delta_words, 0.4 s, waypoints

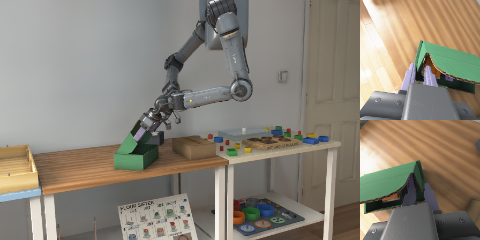R -151 353 1879, -60 79 16, 31 4 95, 22. L -206 352 1673, -60 79 16, 20 -5 98, 22. Base. Camera 515, 0 16 99, 100 2 0

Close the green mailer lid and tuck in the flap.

R right 9 up 39 away 48 tipright 2 open 38 L left 9 up 17 near 37 tipnear 1 cw 3 open 40 B500500500
